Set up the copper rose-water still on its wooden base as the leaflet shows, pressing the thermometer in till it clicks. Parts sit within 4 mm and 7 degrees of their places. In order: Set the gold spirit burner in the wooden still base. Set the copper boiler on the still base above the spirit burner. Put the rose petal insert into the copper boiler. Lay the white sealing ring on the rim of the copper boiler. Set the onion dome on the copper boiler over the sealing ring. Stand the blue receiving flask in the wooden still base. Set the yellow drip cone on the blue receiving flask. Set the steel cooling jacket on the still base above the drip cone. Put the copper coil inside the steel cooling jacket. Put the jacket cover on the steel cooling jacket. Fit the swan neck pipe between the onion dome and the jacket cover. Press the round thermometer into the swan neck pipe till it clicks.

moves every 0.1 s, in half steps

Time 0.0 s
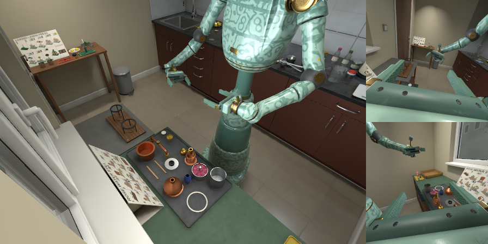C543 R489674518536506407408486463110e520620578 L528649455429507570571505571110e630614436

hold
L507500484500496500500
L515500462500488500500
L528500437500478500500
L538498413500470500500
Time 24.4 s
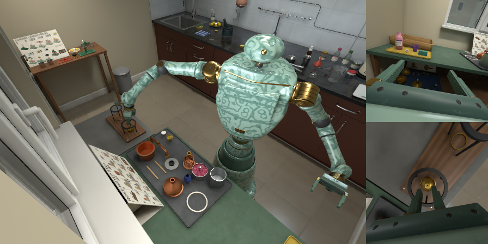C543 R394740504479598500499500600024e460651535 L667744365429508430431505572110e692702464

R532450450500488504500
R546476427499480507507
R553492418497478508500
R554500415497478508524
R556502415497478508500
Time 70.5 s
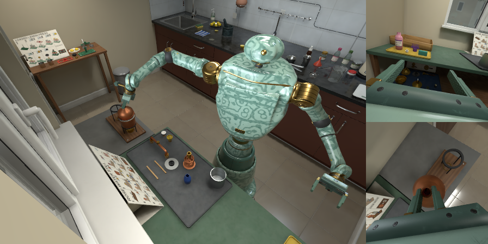C543 R393707504455589500498499600024e470639552 L667744365429508430431505572110e692702464

R502516499
R502514499
R503510501
hold
hold
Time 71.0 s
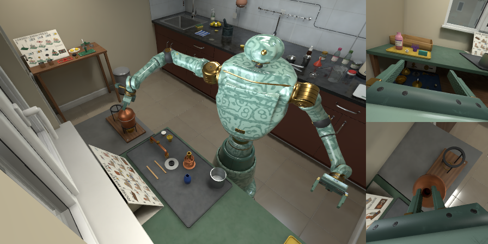C543 R393709504455589500499500600024e470640552 L667744365429508430431505572110e692702464

R500500500500500500518
hold
hold
hold
R500488500
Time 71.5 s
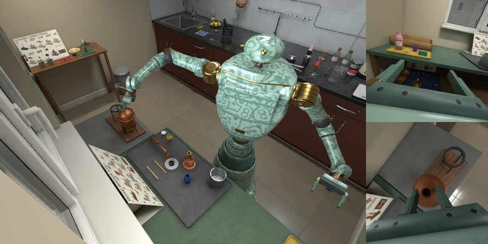C543 R393709504455589500499500600042e470640552 L667744365429508430431505572110e692702464

R500464500
R509450485502496499500
R525452460503490497500
R538470435503484497500
R548496418504478494500
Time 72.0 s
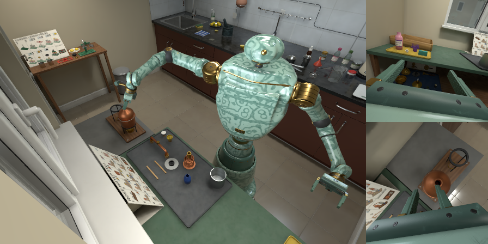C543 R399699494457590497489498599042e470639551 L667744365429508430431505572110e692702464

R557516412505474491500
R559522411505474491500
R561524412504476494503
R562526414504476494500
R563528416503476492500
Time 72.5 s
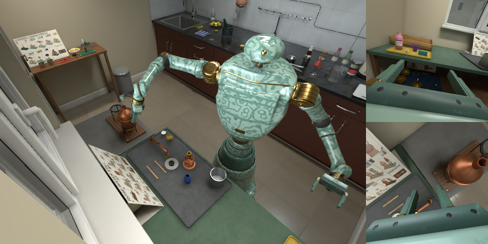C543 R416706470464593492466494594045e464643543 L667744365429508430431505572110e692702464

R566528417503474492500
R566526419504474494500
R567526421504474494500
R570528422503476492500e479520444
R573530425503476492500e483518442
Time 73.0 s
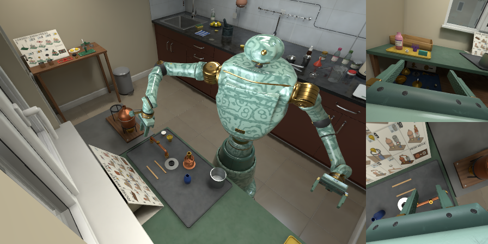C543 R435713449472595488444494583045e458650529 L667744365429508430431505572110e692702464

R574528427504474494500e486522439
R575532430506474493500e490532437
R575530430505476491500e492530434
R578532431503476492500
R579530433504476494500
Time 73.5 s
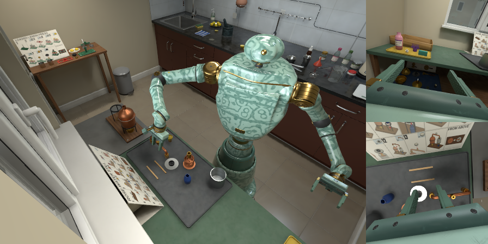C543 R456722430482597487426495567045e456657510 L667744365429508430431505572110e692702464

R579530435504476494500
R580532437503476492500
R582534441503476492500
R582534443504476494500
R585532444504476494500
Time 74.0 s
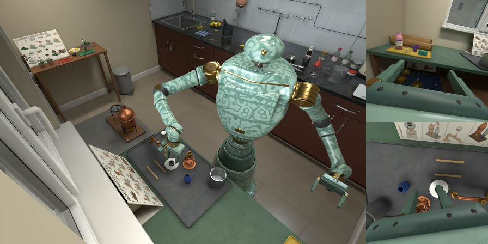C543 R479731413490599489412497548045e459666490 L667744365429508430431505572110e692702464

R586532446503476492500
R583532449501478493500
R570526459502480495500
R551518471501486497500
R529512482501492497500
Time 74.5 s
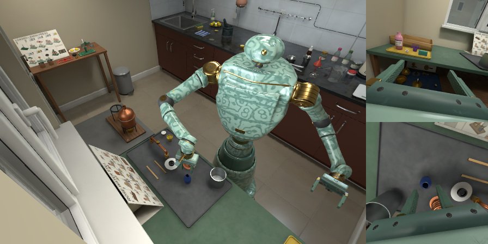C543 R498738402497599490405500532045e467673473 L667744365429508430431505572110e692702464

R512504493
R502500499
hold
hold
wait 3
R499498503
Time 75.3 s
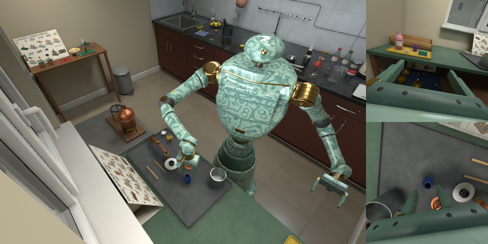C543 R498739402498600490405501531045e468673472 L667744365429508430431505572110e692702464

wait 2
R500500500
hold
R500504500
R501520502
R501538502
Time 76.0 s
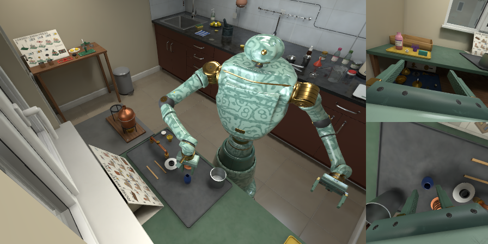C543 R498741402498600491405501531045e468674473 L667744365429508430431505572110e692702464

R500544500
R500542500
R500534500
R500524500
hold
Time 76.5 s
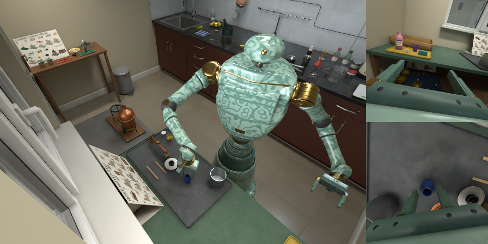C543 R498751402498600491405501531045e471679472 L667744365429508430431505572110e692702464

R501502502
hold
R501500502500500500474
hold
hold
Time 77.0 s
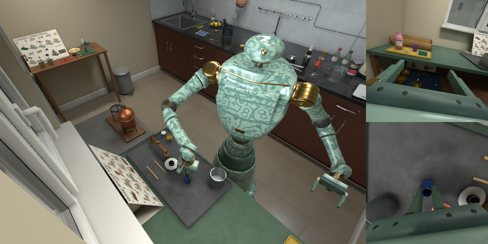C543 R498751402498600490405501531022e471680473 L667744365429508430431505572110e692702464

R498500501
R498490501
R498474501500500500496
R500452500e486470497
R502432499
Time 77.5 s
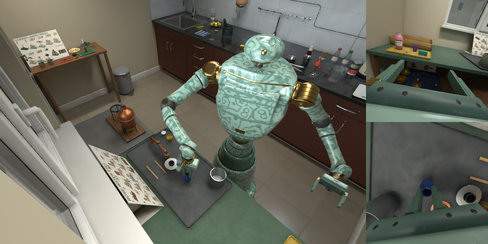C543 R498746402498599490405501531022e469676473 L667744365429508430431505572110e692702464

R500422500
R500420500
R500432500
R500450500
R500468500
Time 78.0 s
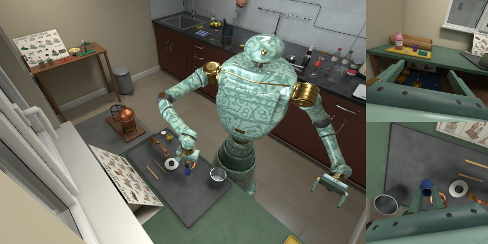C543 R498727402498600490405501531022e465667472 L667744365429508430431505572110e692702464

hold
hold
hold
B499498500
B496493500
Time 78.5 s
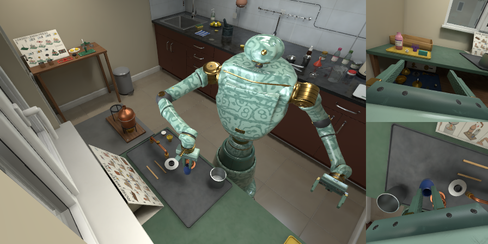C543 R498726402497600491405501531022e465666472 L667744366429508430431505572110e692702464

B492485500
B487476500
B483469500
B481465500
B479461500
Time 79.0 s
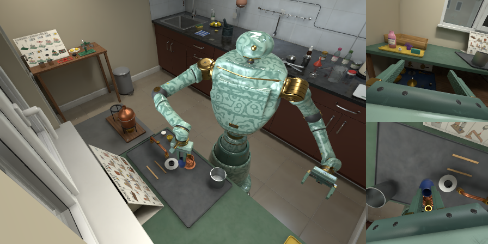C543 R489726415498600491405501531022e457666485 L658744379429508430431505572110e683702477

B478459500
B478459500
B479460500
B480464500
B483468499
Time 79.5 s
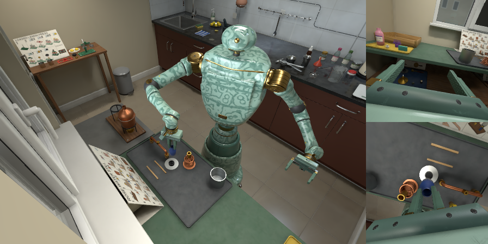C543 R475726436498600490405501531022e443666506 L645744399429508430431505572110e670702498

B486475499
B490482500
B495490500
hold
hold
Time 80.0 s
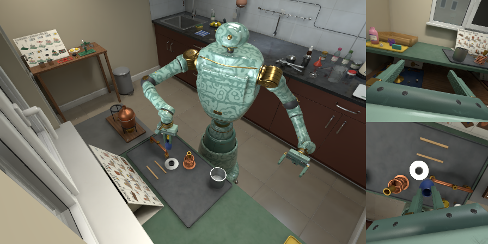C543 R470726444498600490405501531022e437666514 L639744407429508430431505572110e664702505

hold
hold
hold
hold
hold
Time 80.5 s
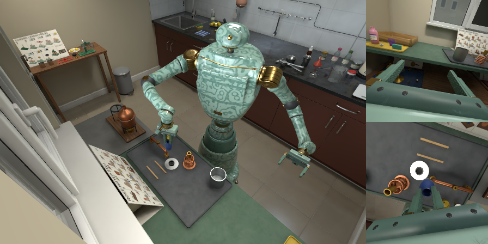C543 R470726444498600491405501531022e438666514 L639744407428508431431505572110e664702505

R483488511500506500500
R460476525500510500500
R440464538500516500500
R428458547500520500500
R422452551500522500500
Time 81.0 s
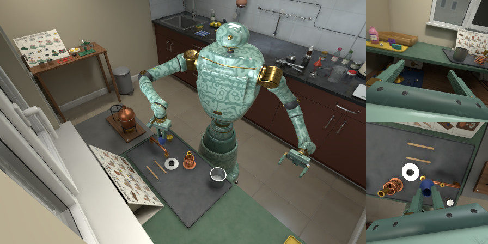C543 R458719451496599490409501542022e432661524 L639744407428508431431505572110e664702505

R421452554502522499500
R419452555502524499500
R421452556501524502500
R422452558501522502500
R423452560500522500500
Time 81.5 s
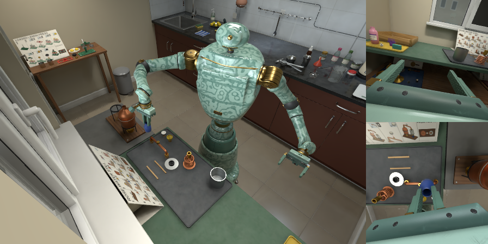C543 R436706466494600492420500561022e427653542 L639744407428508431431505572110e664702505

R423454560500524500500
R424456561500524500500
R426456563500522500500
R427454564501524502500
R426458567503524501500
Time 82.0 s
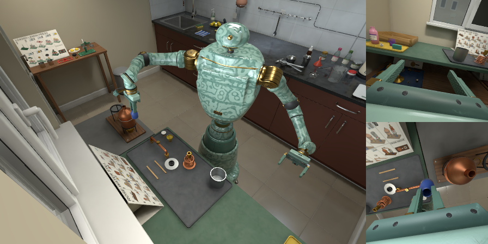C543 R415694482492599493436501577022e428647558 L639744407428508431431505572110e664702505

R427460569502524499500
R427466571500524500500
R426470573501524502500
R427482575501526502500
R428494577501526502500
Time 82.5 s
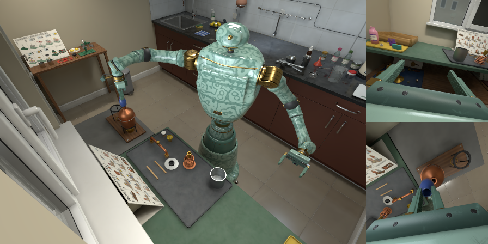C543 R394685502491600495456500590022e430645569 L639744407428508431431505572110e664702505

R431516576500524500500
R435538574500522500500
R445556566501520502500
R451570561501520502500
R453576558501518502500
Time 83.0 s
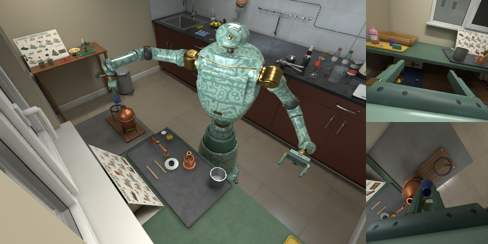C543 R377697521491600498476500597022e432646575 L639744407428508431431505572110e664702505

R454578558501516502500
R459576553499516503500
R462570550499514503500
R470554538501512502500
R482538525500508500500
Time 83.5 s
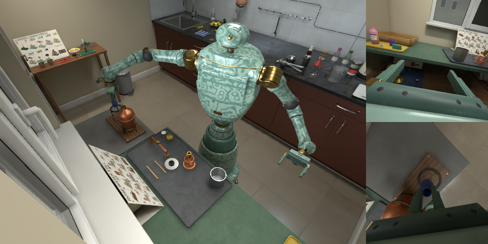C543 R366716535490600499490500599022e432648574 L639744407428508431431505572110e664702505

R492520512
hold
hold
hold
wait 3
R501498497
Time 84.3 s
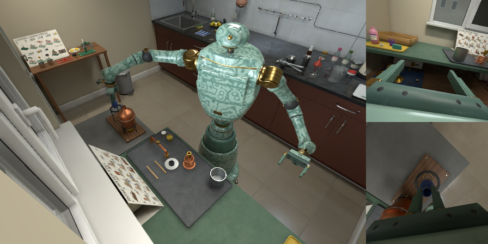C543 R365719536490600499491501600022e432649574 L639744407428508431431505572110e664702505

hold
hold
hold
R502518499
R504538498
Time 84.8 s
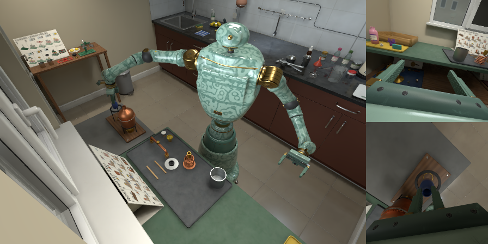C543 R365721536490600499491501600022e431649573 L639744407428508431431505572110e664702505

R502552499
R500558500501500502500
R500560500
R501560502e493516477
R500558500
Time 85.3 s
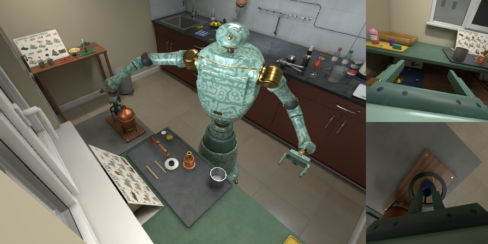C543 R365738536490599499491500600022e430654568 L639744407428508431431505572110e664702505

R498556501
R500546500
R500534500
R500524500
R502516499
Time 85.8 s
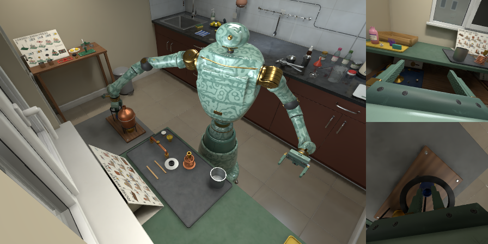C543 R365749536490599499491500600022e430659563 L639744407428508431431505572110e664702505

R500508500
hold
hold
R502500499500500500510
R502500499500500500507
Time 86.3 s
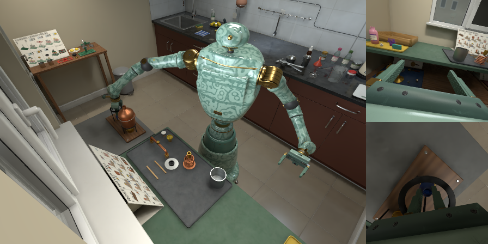C543 R366749536490599499492500600032e430660562 L639744407428508431431505572110e664702505

hold
hold
R500496500
R500474500
R500448500
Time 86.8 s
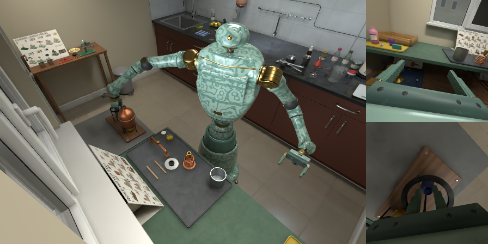C543 R365746536490599499491500600029e430659564 L639744407428508431431505572110e664702505

R502422499
R507404495
R518400480499494498500
R529404466501488497500
R538408456501486497500
